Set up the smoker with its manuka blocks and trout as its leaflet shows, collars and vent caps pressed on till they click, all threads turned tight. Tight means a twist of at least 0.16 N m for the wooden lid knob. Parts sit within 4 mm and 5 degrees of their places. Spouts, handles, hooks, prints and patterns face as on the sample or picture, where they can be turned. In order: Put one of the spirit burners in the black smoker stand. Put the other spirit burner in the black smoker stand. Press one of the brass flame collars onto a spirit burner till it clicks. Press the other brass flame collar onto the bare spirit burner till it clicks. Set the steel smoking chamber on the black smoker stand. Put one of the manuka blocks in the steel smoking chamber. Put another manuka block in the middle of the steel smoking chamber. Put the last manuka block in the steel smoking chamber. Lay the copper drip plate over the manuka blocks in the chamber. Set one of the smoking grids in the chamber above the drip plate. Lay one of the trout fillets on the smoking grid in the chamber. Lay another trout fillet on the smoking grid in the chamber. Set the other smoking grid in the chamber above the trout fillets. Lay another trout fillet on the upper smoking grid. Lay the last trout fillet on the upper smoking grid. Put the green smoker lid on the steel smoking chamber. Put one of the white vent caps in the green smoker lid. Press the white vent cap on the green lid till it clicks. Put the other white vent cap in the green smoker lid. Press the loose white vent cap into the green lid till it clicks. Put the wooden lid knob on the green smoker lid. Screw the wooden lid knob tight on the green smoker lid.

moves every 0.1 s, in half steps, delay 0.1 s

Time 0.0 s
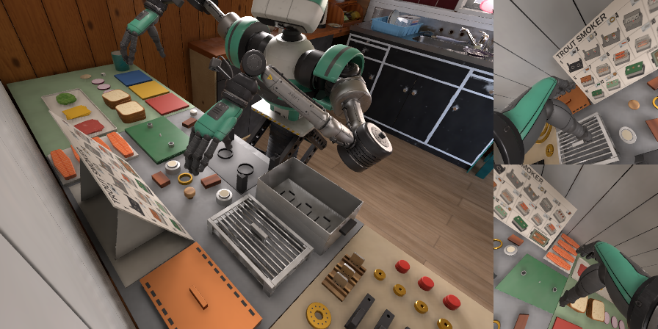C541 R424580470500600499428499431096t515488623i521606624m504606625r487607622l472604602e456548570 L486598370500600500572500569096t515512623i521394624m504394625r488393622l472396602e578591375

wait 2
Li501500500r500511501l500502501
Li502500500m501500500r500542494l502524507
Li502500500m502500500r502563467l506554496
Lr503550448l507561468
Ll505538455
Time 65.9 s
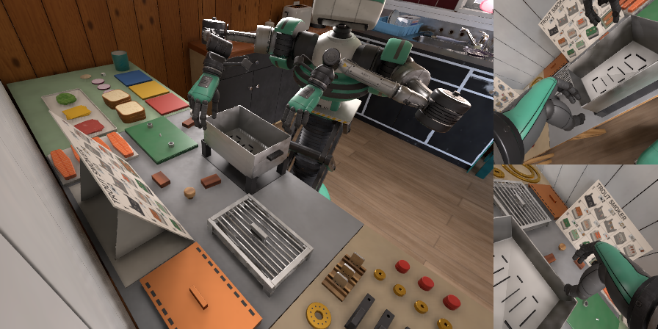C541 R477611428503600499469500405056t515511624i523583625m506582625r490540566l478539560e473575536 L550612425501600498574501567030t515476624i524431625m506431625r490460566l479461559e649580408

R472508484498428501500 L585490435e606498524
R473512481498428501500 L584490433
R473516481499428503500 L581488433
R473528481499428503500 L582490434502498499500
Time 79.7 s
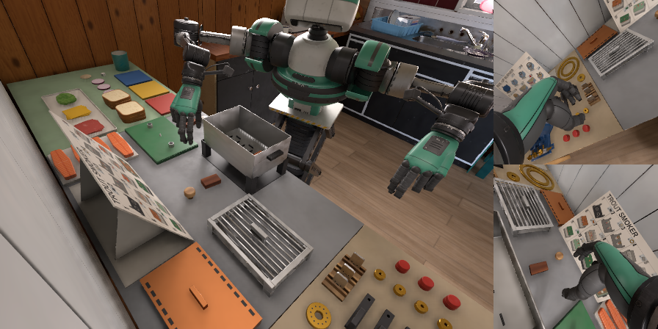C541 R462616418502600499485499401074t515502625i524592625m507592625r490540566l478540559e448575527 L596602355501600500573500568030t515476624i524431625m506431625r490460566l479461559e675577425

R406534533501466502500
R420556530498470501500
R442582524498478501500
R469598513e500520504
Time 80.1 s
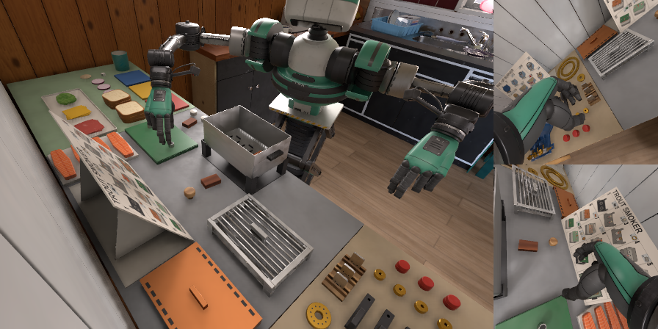C541 R443625424502600499508499400074t515502625i524592625m507592625r490540566l478540559e448580532 L596602355501600500573500568030t515476624i524431625m506431625r490460566l479461559e675577425

R489594504501496502500
R498574501
R501546502
R501520502
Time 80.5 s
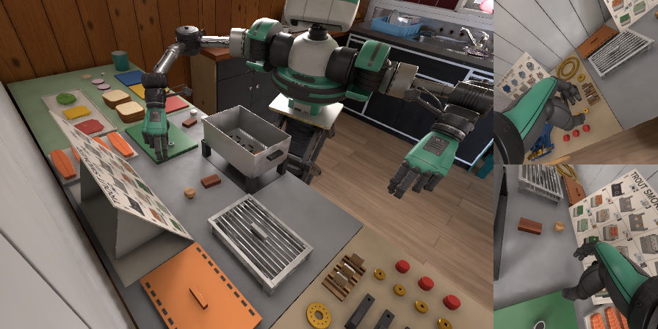C541 R441644425501600499511499401074t515502625i524592625m507592625r490540566l478540559e448584531 L596602355501600500573499568030t515476624i524431625m506431625r490460566l479461559e675577425

R500502500
hold
hold
hold
B500500499
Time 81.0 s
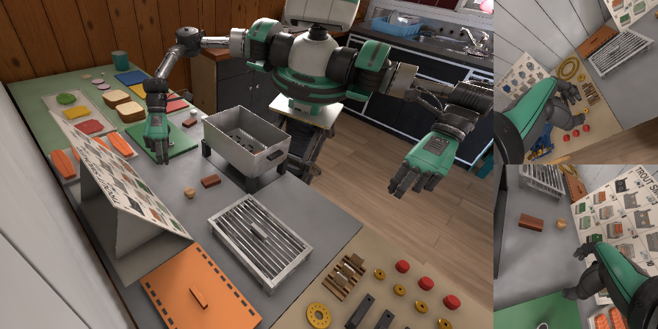C541 R441644425501600499511499401074t515502625i524592625m507592625r490540566l478540559e448584531 L596602355501600500573500568030t515476624i524431625m506431625r490460566l479461559e675577425

B500503494
B500508483
B499514470
B499519458
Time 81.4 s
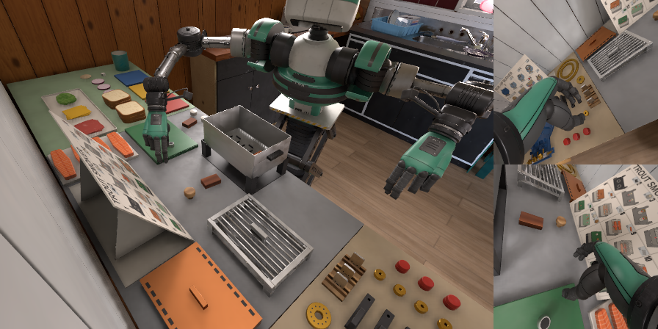C541 R439644430501600499506499400074t515502625i524592625m507592625r490540566l478540559e452584536 L591602353501600500576499565030t515476624i524431625m506431625r490460566l479461559e673577419

B499524448
B500528438
B500531431
B500533425
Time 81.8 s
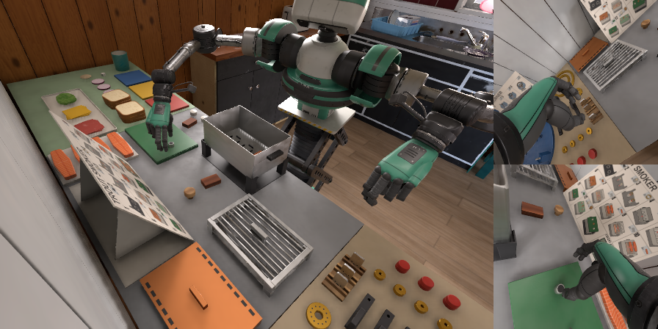C541 R438644449501600499489499401074t515502625i524592625m507592625r490540566l478540559e468584551 L574602346501600500586500550030t515476624i524431625m506431625r490460566l479461559e666577398

B500535422
B500536420
B500536421
B499534424
